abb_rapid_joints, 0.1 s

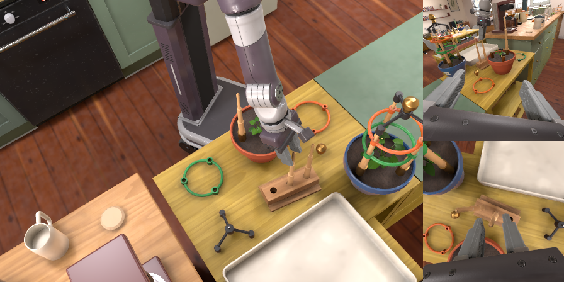R joints 37 64 -6 95 48 14 104, 492 -469 998, 34 -3 -94, -12 -99 -1, 32. L joints 22 67 20 114 -97 -76 139, 326 62 1042, 17 -97 -19, -94 -10 -32, 94. Torso joints 891. Base. Camera 623 -911 1876, -33 39 -86, 88 46 -12
T_ROB_R: MoveAbsJ [37.4,64.0,-5.6,95.3,48.4,13.7,103.6], vmax, fine, tool0;
T_ROB_R: g_MoveTo 32.1;
T_ROB_L: MoveAbsJ [21.6,67.2,19.8,114.0,-97.0,-75.9,139.4], vmax, fine, tool0;
T_ROB_L: g_MoveTo 94.0;
Set_torso [891.3];
Set_base [0.0,0.0,0.0];

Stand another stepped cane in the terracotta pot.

T_ROB_R: MoveAbsJ [37.4,64.0,-5.6,95.3,48.3,13.7,103.6], vmax, fine, tool0;
Set_base [-0.3,-0.1,0.0];
